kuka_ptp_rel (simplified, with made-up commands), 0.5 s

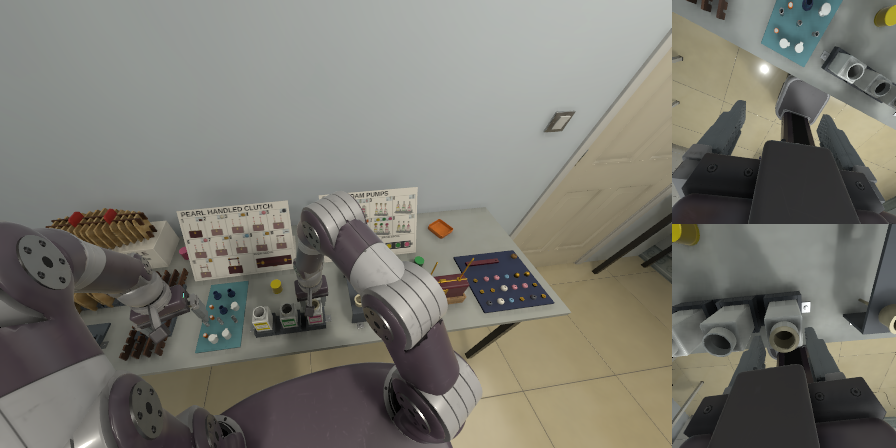R joints -24 38 28 97 0 16 26, 398 -35 142, 1 0 -100, -2 -100 0, 53. L joints 20 7 22 119 0 33 -10, 342 293 302, -1 0 -100, 18 -98 0, 94. Torso joints 814. Base. Camera 20 -18 910, 67 -17 -73, -24 -97 0

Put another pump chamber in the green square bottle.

R: PTP_REL {A1 0.08, A2 -0.12, A3 0.14, A4 0.22, A5 0.00, A6 -0.24, A7 -0.08}
